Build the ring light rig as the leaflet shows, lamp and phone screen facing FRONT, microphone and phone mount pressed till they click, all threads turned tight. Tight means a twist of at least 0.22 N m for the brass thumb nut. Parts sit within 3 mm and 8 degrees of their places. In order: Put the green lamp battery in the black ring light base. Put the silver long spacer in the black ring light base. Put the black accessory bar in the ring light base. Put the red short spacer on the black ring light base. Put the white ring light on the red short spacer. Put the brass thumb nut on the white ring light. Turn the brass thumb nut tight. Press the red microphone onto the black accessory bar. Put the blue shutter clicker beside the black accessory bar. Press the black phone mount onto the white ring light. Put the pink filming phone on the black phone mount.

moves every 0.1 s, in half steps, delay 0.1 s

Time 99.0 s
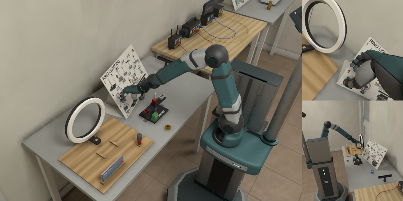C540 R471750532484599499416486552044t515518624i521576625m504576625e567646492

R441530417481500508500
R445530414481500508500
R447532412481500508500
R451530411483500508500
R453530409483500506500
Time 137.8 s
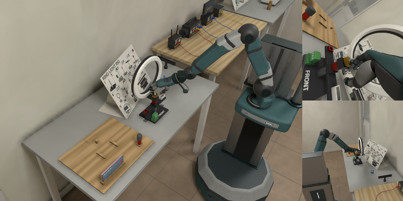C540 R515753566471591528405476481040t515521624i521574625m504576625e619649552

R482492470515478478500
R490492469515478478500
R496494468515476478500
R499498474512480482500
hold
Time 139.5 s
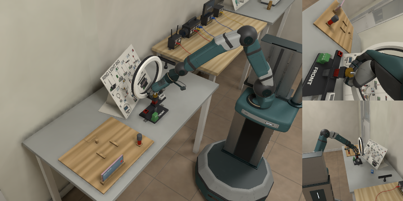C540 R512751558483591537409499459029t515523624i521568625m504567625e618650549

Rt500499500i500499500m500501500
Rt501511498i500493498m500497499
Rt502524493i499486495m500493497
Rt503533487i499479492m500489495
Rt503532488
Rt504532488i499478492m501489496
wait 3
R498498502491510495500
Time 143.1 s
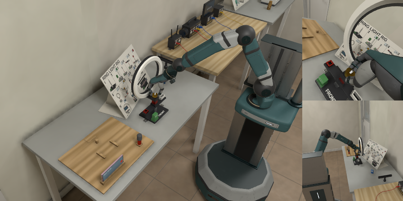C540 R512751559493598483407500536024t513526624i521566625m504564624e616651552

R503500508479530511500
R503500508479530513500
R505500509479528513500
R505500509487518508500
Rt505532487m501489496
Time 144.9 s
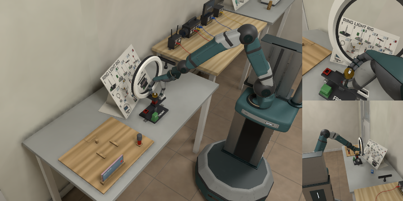C540 R513750560477592469419500558046t515516624i521577625m504577625e619649552

R517436520500504500500m500499500
R514434512504500500500m500498500
R508440497508490499500
R500456482514482498500
R494480470518474498500
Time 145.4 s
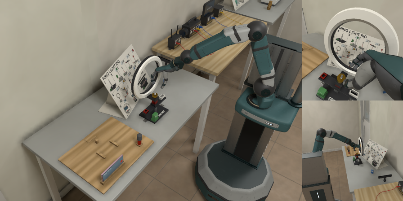C540 R516734563477593472417497556046t515516624i521577625m504577625e630644551

R491496463520470500500
R491500459520470500500
R491500459520470500500
R493500459520470500500
R493500457518472502500
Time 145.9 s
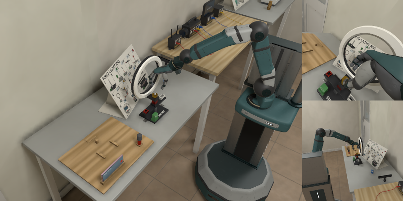C540 R514732555484597483406490534046t515516624i521577625m504577625e629645549

R495500456518472502500
R495500456520470502500
R495500456520470502500
R497498458520472502500
R499498460519474504500
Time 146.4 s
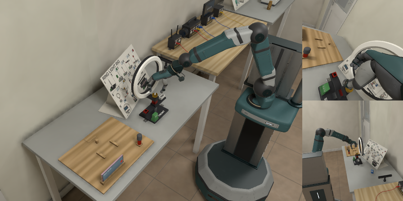C540 R513733543485599499401485502046t515516624i521577625m504577625e628645546

R498500464517478504500
R499500472512482501500
R500500482508490501500
hold
R500500498500500500500
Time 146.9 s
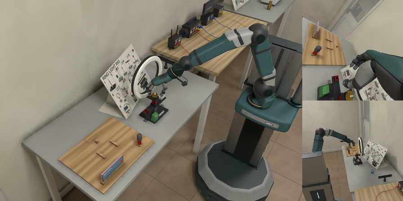C540 R513733537482598508403484484046t515516624i521577625m504577625e628645545

hold
hold
hold
hold
R502502498
hold
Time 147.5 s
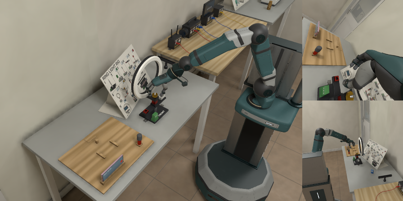C540 R512733537483598507403484485046t515516624i521577625m504577625e628645545

R500500498
hold
hold
R500500502 B501500501
B509500501
B524500500
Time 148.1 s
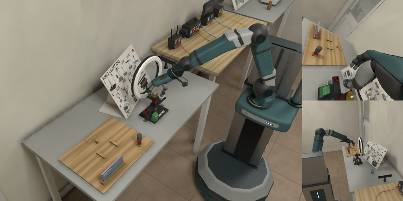C540 R512733536483598507403484485046t515516624i521577625m504577625e628645545

B540500499
B548500498
B547500498
B539500498
B524500499
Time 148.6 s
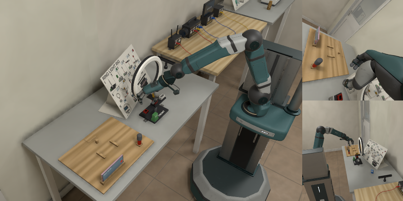C540 R500733519483598507403484484046t515516624i521577625m504577625e616645529

hold
hold
hold
hold
hold
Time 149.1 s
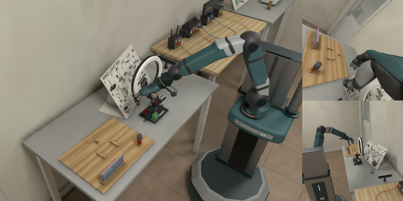C540 R497733517483598507402484485046t515516624i521577625m504577625e612645524

hold
R501508490504494501500i500501500m500501500 B500500500
R500516480510486501500
R500526470516478502500
R502532464519474504500
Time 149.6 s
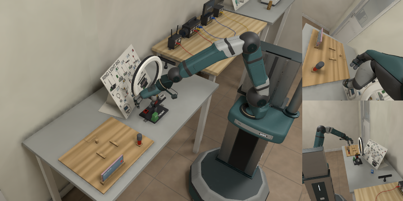C540 R497735514481598511404484477047t515516624i521578625m504578625e612645524

R503536459521472506500
R503536457521470506500
R503536457521472506500
R505536455521472506500
R507536455521470506500
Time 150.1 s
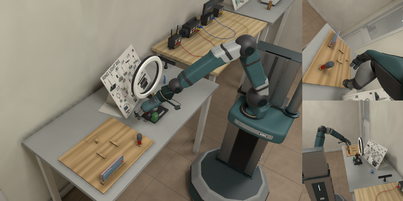C540 R498744504472593523414487450047t515516624i521578625m504578625e608647520

R507536457521472506500
R507536457521472507500
R507536457521472507500
R507534457521472507500
R507534461519474508500
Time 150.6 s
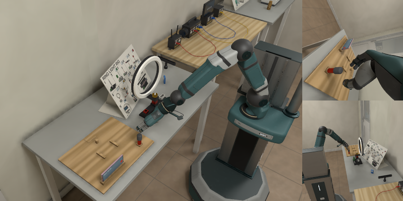C540 R499754492458584533433495426047t515516624i521578625m504578625e602651515

R506526469515480506500
R506516479508488503500
R504508487504494501500
R501504494502496502500
hold
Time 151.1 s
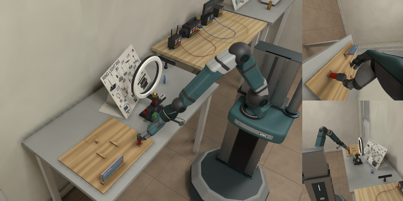C540 R500758488451580534442499419047t515516624i521578625m504578625e600653513

hold
hold
R491520507504498501500
R482538514507496505500
R476544517507498505500
R478536517
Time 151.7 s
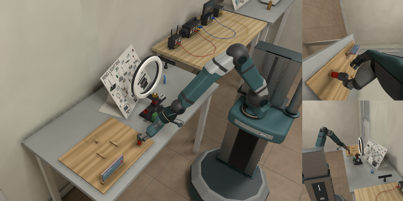C540 R498762489449578536443500418047t515516624i521578625m504578625e597655512

R482530514502502502500
R483524512
R489516509500502500500
hold
hold
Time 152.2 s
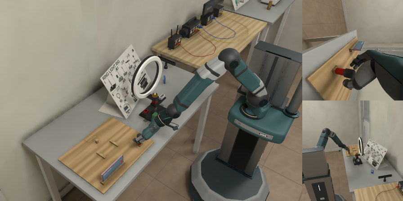C540 R493770493449577538442501418047t515516624i521578625m504578625e590660512

R500500500
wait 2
Rt500504500i500495500m500495500
hold
Rt500504500m500495500
Rt500504500i500496500m500495500
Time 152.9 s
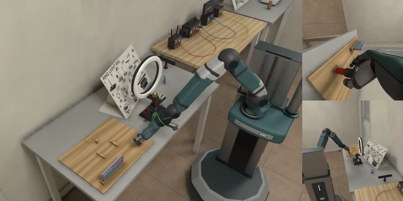C540 R493770493448577538442501418040t515519624i521574625m504574625e590660512

Ri500496500m500496500
Rt500503500i500496500m500495500
Rt500503500i500496500m500495500
Rt500503500i500496500m500495500
Rt499503500i500496500m500495500
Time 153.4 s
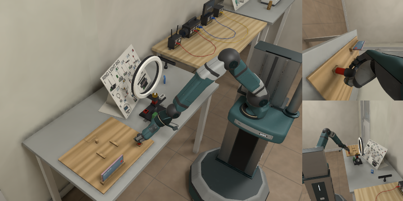C540 R493770493448577538442501418029t516524624i521568625m504567625e590660512

Rt499504500i500496500m500495500
Ri500496500m500495500
Rt500499500i500498500m500501500
Rt501507499i500497499m500498499
Rt501515496i499493498m501496498
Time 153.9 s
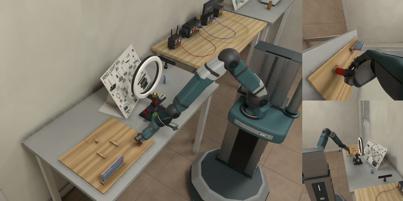C540 R493770493448577538442501418024t515524625i521564625m504563626e590660512

R500498500t502521494i499489496m501493497
R500480500
R500460500i499488496m500492497
R500452500
R500456500
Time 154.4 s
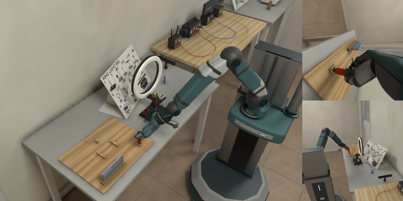C540 R493763493448577538442501418021t515527624i521563625m504563625e594657513

R500474500
R500490500
hold
hold
hold
B494500500
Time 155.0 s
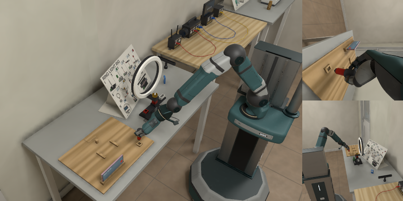C540 R493760492449577538442501418021t515527624i521563625m504563625e596656513

B483500500
B470500500
B459500500
B450500500
B443500500
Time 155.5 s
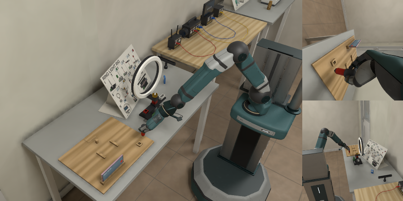C540 R499760502449577538442501419021t515527624i521563625m504563625e602656522

B437500499
B434500499
B433500499
B436500500
Rt500519494 B440500500
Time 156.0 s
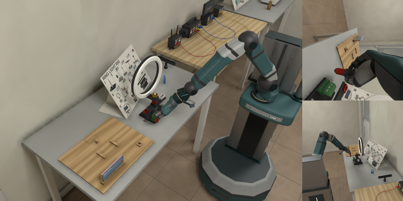C540 R519760529449577538442501419021t515527624i521563625m504563625e622656549

B447500499
B456500499
B466500500
B478500500
B490500500
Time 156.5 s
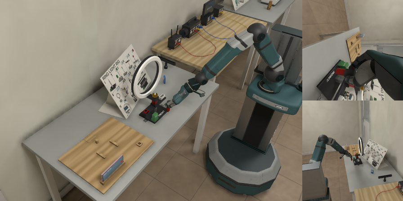C540 R536760551449577538442501419021t515527624i521563625m504563625e639656572

hold
hold
hold
hold
hold
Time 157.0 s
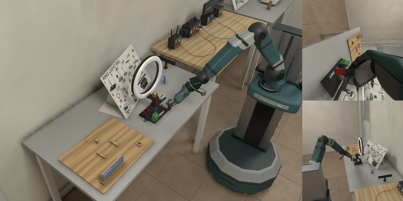C540 R536760552449577538442501419021t515527624i521563625m504563625e639656572

R481492494
R458484487500500498500
R435476480
R423472478501500496500
R416468474
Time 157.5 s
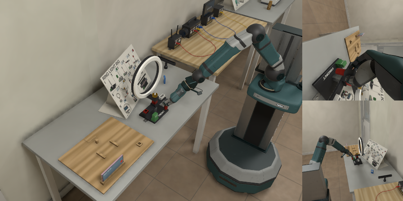C540 R526756549450578538442502419021t515527624i521563625m504563625e634660571

R414466473502498498500
R416466472500498498500
R420470474500500498500
R439488478
R460506485500498500500
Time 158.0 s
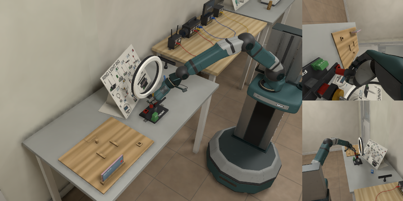C540 R506749543452579538442505418021t515527624i521563625m504563625e624670568

R481510492
R494504497
R498500498
hold
hold
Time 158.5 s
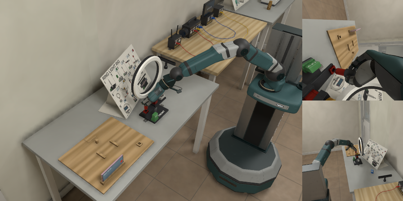C540 R500750540452579538443505418021t515528624i521563625m504563625e620676566

R502500500500500500500
hold
R502506500
R502514500498502500500
R500516500
R500512500
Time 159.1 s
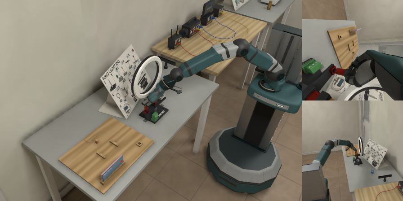C540 R501751540452579538442505418021t515528624i521563625m504563625e620676566

hold
R500502500
hold
Rt502518495m500492497
hold
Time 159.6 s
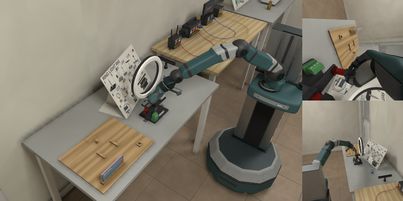C540 R501753540452579538442504419021t515528624i521563625m504563625e620677566

hold
hold
R502510500500500502500t502522493i500486495m501491496
R502520502t503528490i500482494m501489496
R500522500500500502500t503529489i499482493m501488495
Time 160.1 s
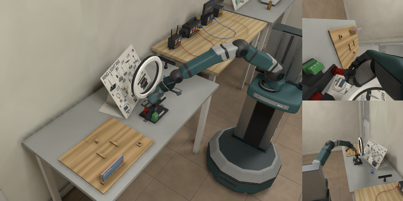C540 R501754540452579538442504418020t515527624i521563625m503563625e620677566

R500524500t504530489i499482493
R500528500
R500532502
Ri499482493
hold
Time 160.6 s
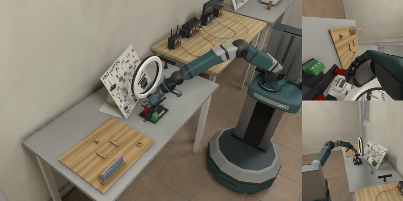C540 R501755540450578537442502418020t513528624i521562625m503562625e619677566

R500520500
R500512500
R498504500
R498496500
R498496500
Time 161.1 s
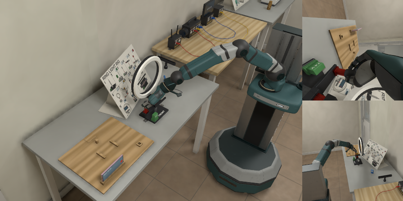C540 R501755540451578538442503418020t514527624i522562625m503562625e620677566

R500496500
R500496500
hold
Rt503531488m501489496
hold
hold
R500494500
R502494500
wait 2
Rt501516496i499491497m501494498
Rt500501500i500500501m500499500
Rt500498500i500502500m500502500
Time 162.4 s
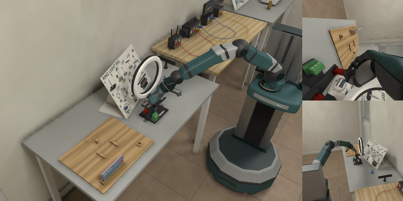C540 R501754540451579538442503418021t515527624i522562625m504562626e620677566

Rt500497500i500504500m500504500
Rt500492499i500511499m500513499
Rt500492499i500510500
Rt500496500m500507500
Ri499502501
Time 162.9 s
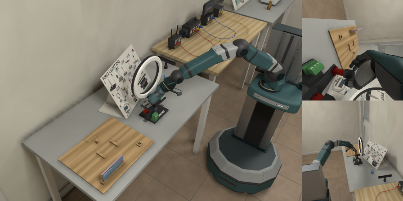C540 R501754540451579538442503418041t515518624i522573625m504575625e620676566

R507490495500498500500t500502501
R518474486i499500500
R527456478500496500500
R531444476500494500500
R529442478
